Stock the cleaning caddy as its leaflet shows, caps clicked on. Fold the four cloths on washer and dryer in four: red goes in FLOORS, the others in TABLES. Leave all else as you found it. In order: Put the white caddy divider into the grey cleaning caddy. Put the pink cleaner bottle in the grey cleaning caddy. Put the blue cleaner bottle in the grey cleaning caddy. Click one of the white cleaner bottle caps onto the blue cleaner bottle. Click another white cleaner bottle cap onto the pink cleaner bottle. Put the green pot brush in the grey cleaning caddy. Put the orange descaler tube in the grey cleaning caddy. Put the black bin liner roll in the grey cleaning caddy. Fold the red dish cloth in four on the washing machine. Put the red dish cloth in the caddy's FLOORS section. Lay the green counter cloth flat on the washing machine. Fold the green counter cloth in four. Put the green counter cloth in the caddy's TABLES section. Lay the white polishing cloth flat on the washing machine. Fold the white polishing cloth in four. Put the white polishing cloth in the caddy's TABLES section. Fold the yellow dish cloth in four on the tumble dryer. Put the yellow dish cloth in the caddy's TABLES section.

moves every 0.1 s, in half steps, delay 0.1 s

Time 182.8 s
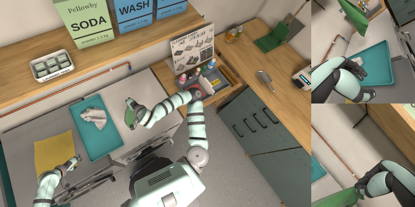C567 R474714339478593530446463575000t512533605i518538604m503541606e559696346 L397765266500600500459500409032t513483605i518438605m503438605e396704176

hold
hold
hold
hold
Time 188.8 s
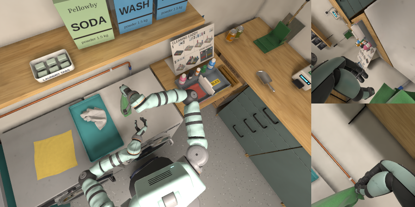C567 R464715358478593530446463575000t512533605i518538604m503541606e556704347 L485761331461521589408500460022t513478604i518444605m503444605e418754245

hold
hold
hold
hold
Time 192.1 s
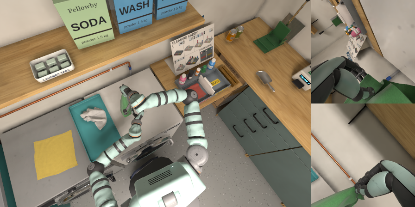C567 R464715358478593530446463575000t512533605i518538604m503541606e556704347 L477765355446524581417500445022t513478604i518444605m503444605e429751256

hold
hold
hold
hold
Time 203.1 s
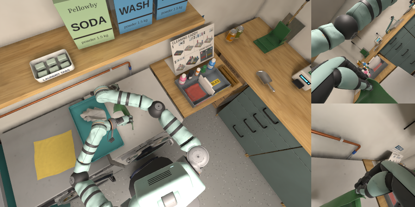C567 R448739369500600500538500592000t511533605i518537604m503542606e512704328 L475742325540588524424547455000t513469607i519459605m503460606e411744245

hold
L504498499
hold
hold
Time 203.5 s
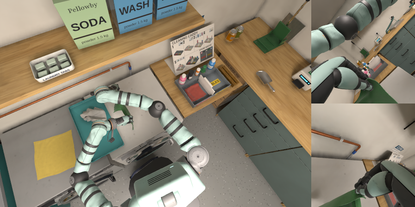C567 R448739369500600500538500592000t511533605i518537604m503542606e512704329 L475742325541588524424547455000t513469607i519459605m503460606e412744245

hold
hold
hold
hold
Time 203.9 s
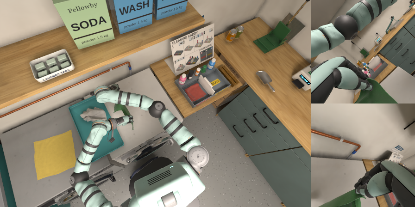C567 R448739369500600500538500592000t511533605i518537604m503542606e512704329 L475742325541588524424547455000t513469607i519459605m503460606e412744245

hold
hold
hold
hold
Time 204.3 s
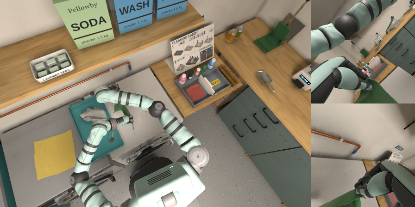C567 R448739369500600500538500592000t511533605i518537604m503542606e512704329 L475742325541588524424547455000t513469607i519459605m503460606e412744245

hold
hold
hold
hold
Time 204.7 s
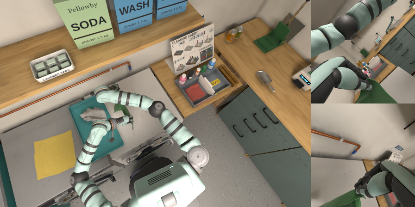C567 R448739369500600500538500592000t511533605i518537604m503542606e512704329 L475742325541588524424547455000t513469607i519459605m503460606e412744245

hold
hold
hold
hold
R504502499 L501496496506500489500
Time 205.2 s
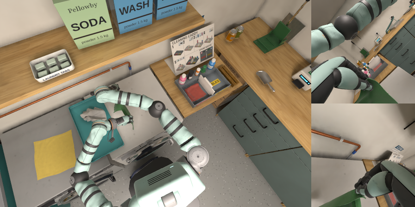C567 R448739369500600500538500592000t511533605i518537604m503542606e512704329 L475742325541588524424547455000t513469607i519459605m503460606e412744245

R504508499 L501496494514500477500
R502512498 L499498494515500475500
R502512498 L499498494515500475500
R502512498 L499498496517500472500
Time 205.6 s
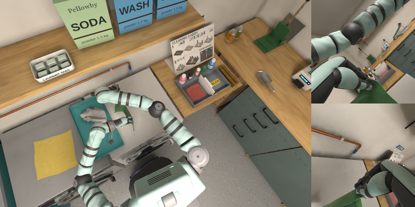C567 R448741369500600500538500592000t511533605i518537604m503542606e512705329 L475741324554578532433562460000t513469607i519459605m503461606e414752242

R504512497 L499500496517500472500
R504510499 L499500496515500475500
R504510499 L501498496514500477500
R502512498 L502498498509500486500
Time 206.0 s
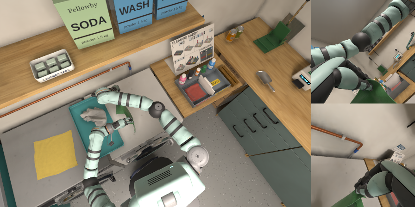C567 R448744369500600500538500592000t511533605i518537604m503542606e512707329 L475741324568561540447579469000t513469607i519459605m503461606e420763237

R502510498 L502498498503500495500
R504504499
R504500497
hold
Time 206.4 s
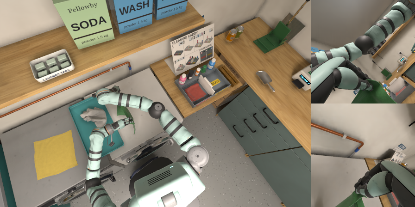C567 R448747370500600500538500592000t511533605i518537604m503542606e512709329 L474741324570557542450582471000t513469607i519459605m503461606e423766236

hold
hold
hold
hold
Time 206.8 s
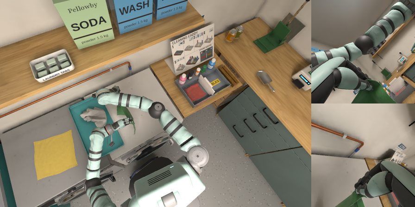C567 R448747369500600500538500592000t511533605i518537604m503542606e512709329 L475741324570558542450582471000t513469607i519459605m503461606e423766236

hold
hold
R513502502 L511504502498500502500
R522506506 L520510506497500505500
R524508510 L524512510497500505500
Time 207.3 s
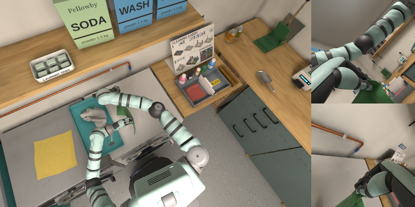C567 R448747370500600500538500592000t511533605i518537604m503542606e513709330 L475742324570558541450581470000t513469607i519459605m503461606e423766237

R525508511 L525512511497500507500
R525512511 L525516511495500507500
R526514509 L526520509495500507500
R526516509 L526518509496500509500
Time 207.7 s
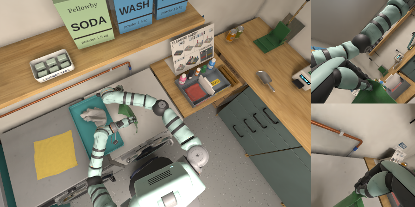C567 R453750372500600500538500592000t511533605i518537604m503542606e518711334 L480745327567563540446578468000t513469607i519459605m503461606e425766239

R526516509 L527518511496500509500
R527516511 L527520511495500507500
R527518511 L527522511495500507500
R527520511 L527524511496500509500
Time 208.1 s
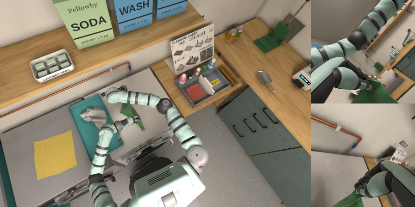C567 R459754375500600500538500592000t511533605i518537604m503542606e523714337 L486751330564568537442574466000t513469607i519459605m503461606e427765242

R529524511 L529526511496500511500
R527526511 L529526511494500511500
R527526511 L527528511494498509500
R527526511 L527528511494498509500e505488517
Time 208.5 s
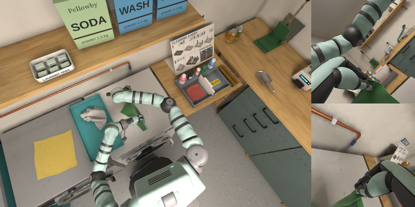C567 R464760378500600500538500592000t511533605i518537604m503542606e529717340 L491757333558574534436568463000t513469607i519459605m503461606e429764246

R529524511 L527528511494500509500e500480520
R527526511 L527528511496500509500e504482522
R527526511 L527526511496500511500e514490520
R526526509 L527528511494500511500e518494521
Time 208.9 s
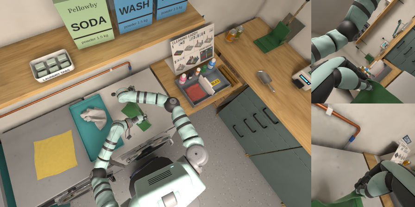C567 R470767381500600500538500592000t511533605i518537604m503542606e535721342 L497765336553579531432561460000t513469607i519459605m503461606e430761249

R527524511 L529528511494500509500
R527526511 L527528511494500509500
R527524511 L527526511496500511500
R527526511 L527526511496498511500
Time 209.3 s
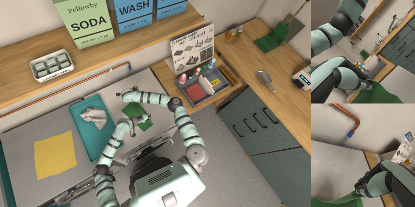C567 R476773384500600500538500592000t511533605i518537604m503542606e540724343 L503772339547584527427554457000t513469607i519459605m503460606e435760254

R524526510 L527528511494498509500
R526526509 L527528511494500509500
R524522510 L524526510496500509500
R515512505 L515514505497500507500
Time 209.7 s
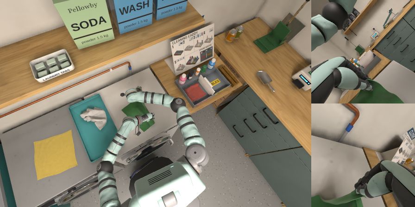C567 R482780387500600500538500592000t511533605i518537604m503542606e545727344 L509779342540589523424546455000t513469607i519459605m503460607e440758258

hold
R499496496
hold
hold
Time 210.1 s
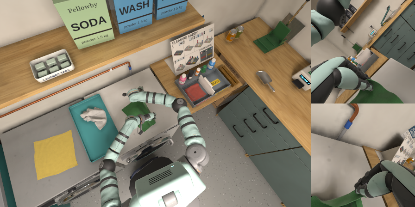C567 R484782388500600500538500592000t511533605i518537604m503542606e546728344 L511781343537590522422543454000t513469607i519459605m503460607e443757260

hold
R500496498 L499496496
R497496496
hold
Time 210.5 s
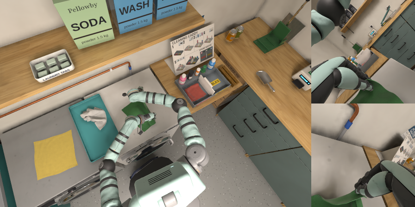C567 R484782389500600500538500592000t511533605i518537604m503542606e546728344 L510781343538590522422544454000t513469607i519459605m503460607e442757260

hold
hold
hold
R499496496 L499496494
R495496495 L497496493 B500498500
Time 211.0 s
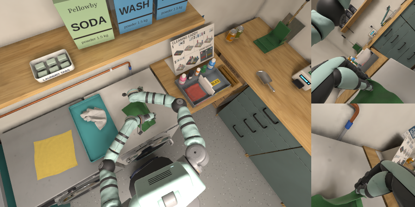C567 R483782388500600500538500592000t511533605i518537604m503542606e546728344 L510781343538590522422544454000t513469607i519459605m503460607e442757260

R492496491 L493496493 B500496500
R492496491 L492498491 B500495500
R492496491 L492498489 B500494500
R488496488 L488496488 B500492500
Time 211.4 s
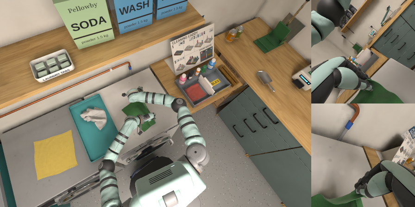C567 R483782388500600500538500592000t511533605i518537604m503542606e546728345 L510781343538590522422544454000t513469607i519459605m503460607e442758259

R485496487 L485496487 B500491500
R485496485 L485496485 B500490500
R482496483 L482498483 B500489500
R480496483 L480498483 B500488500
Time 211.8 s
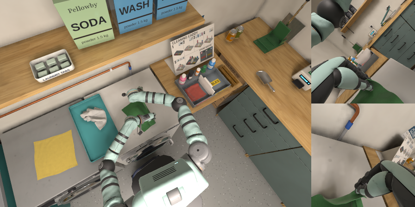C567 R483782388500600500538500592000t511533605i518537604m503542606e546729346 L510781343537590522422544454000t513469607i519459605m503460607e442759259

R480496481 L478496482 B500487500
R478498480 L478496480 B500486500
R476496480 L476498480 B500485500
R476496480 L476498480 B500484500
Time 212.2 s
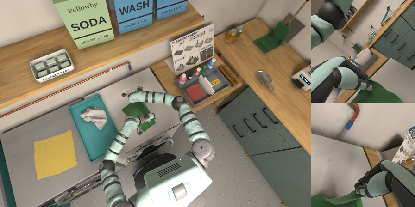C567 R483782388500600500538500592000t511533605i518537604m503542606e547729348 L510781342538590522423544454000t513469607i519459605m503460607e442760259

R475496478 L475496478 B500484499
R475498478 L475496478 B500484499
R475496478 L473498479 B500484500
R473496479 L473498479 B500484500
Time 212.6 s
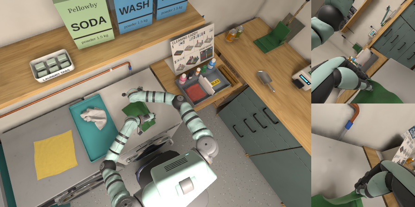C567 R483782388500600500538500592000t511533605i518537604m503542606e547729350 L510781342538590522422544454000t513469607i519459605m503460607e443761259

R473496477 L473496479 B500483500
R475496478 L475498478 B500483500
R478496480 L477498478 B500484500
R476496480 L476496480 B500485500
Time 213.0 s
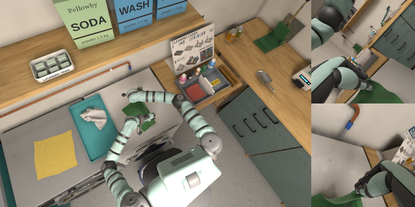C567 R483782388500600500538500592000t511533605i518537604m503542606e547729352 L510781342538590522422544454000t513469607i519459605m503460607e445762259

R476496480 L476496480 B500485500
R478496480 L478498480 B500486500
R480496481e475492485 L480498481 B500487500
R482496483 L480498483 B500488500
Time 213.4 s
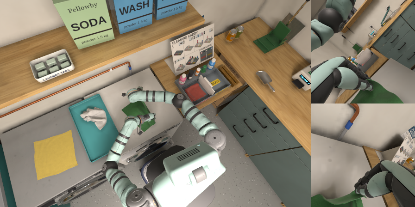C567 R483782388500600500538500592000t511533605i518537604m503542606e547729352 L510781342538590522422544454000t513469607i519459605m503460607e446762258

R482496483 L483496485 B500489500
R485498485 L485498485 B500489500
R487496486 L485498487 B500490500
R490496490 L490496490 B500492500
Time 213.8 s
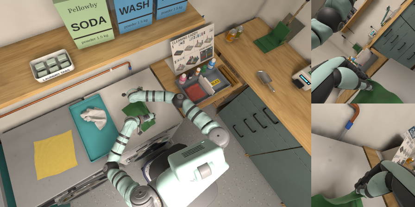C567 R483782388500600500538500592000t511533605i518537604m503542606e547728353 L510781342538590522422544454000t513469607i519459605m503460607e448762257

R492496491 L492496491 B500494500
R492496489 L492498491 B500495500
R494496491 L495498493 B500496500
L497496494
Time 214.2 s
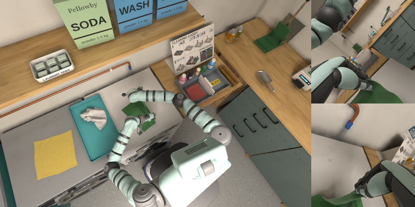C567 R483782388500600500538500592000t511533605i518537604m503542606e547728353 L510781342538590522422544454000t513469607i519459605m503460607e449762257

hold
hold
R511504502 L511506504497500505500
R520512510 L520514510494500509500
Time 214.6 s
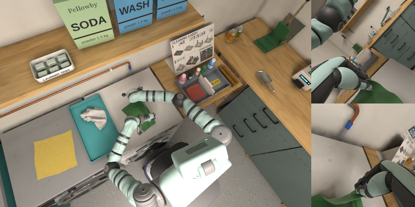C567 R483782388500600500538500592000t511533605i518537604m503542606e547728353 L510781342538590522422544455000t513469607i519459605m503460607e449762257

R527516513 L525516513494500511500
R527516513 L527516515494500513500
R525516513 L527516513492500514500
R523516512 L525516511492498512500
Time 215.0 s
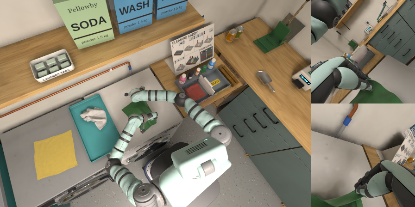C567 R487786391500600500538500592000t511533605i518537604m503542606e552730355 L514785345530594518419535453000t513469607i519459605m502460607e451760263

R522514510 L523516512494498511500
R523516512 L523516512494500511500
R525518511 L527516513494500513500
R527518513 L527520515492500514500
